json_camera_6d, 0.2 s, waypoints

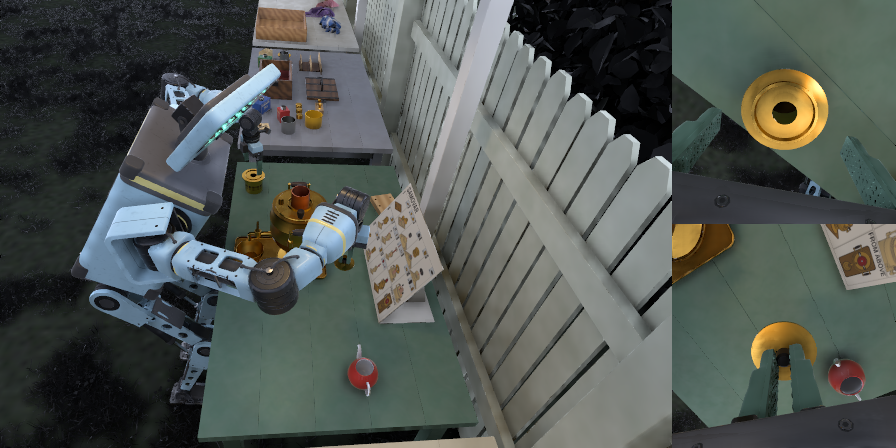R 26 99 1221, -8 74 67, 98 17 -7, 12. L -349 -248 1763, -9 74 67, 57 59 -57, 110. Base. Camera 1155, 9 -74 -67
{"right": {"position": [0.026, 0.099, 1.221], "rotation": [0.170, -0.649, 0.741, 0.982, 0.175, -0.072], "gripper": 0.012}, "left": {"position": [-0.349, -0.248, 1.763], "rotation": [0.815, -0.328, 0.477, 0.572, 0.588, -0.572], "gripper": 0.110}, "base": [0.000, 0.000, 0.000]}

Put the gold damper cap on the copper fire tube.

{"right": {"position": [-0.001, 0.042, 1.236], "rotation": [0.169, -0.644, 0.746, 0.981, 0.184, -0.063], "gripper": 0.000}, "left": {"position": [-0.348, -0.248, 1.764], "rotation": [0.815, -0.328, 0.478, 0.572, 0.588, -0.572], "gripper": 0.110}, "base": [0.000, 0.000, 0.000]}
